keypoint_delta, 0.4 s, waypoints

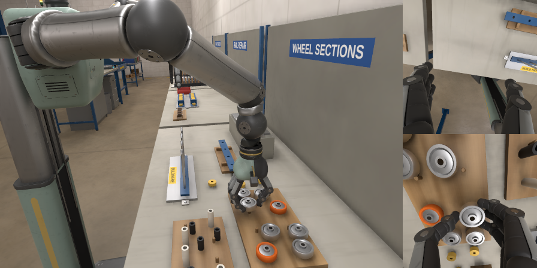R 117 436 604, 0 100 0, -100 0 0, 42, tips 0 -26 144, 23 22 145, 0 33 147, -23 25 146. L -126 187 1242, 0 100 0, 18 0 -98, 126, tips 0 76 145, 23 -74 147, 0 -74 147, -23 -74 147. Base. Camera 488, -2 35 94, 100 5 0

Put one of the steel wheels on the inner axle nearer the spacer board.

R452436547485499513515499489t500501500i500504501m500493499r500503500 L500500501499500499499500499 B500500500
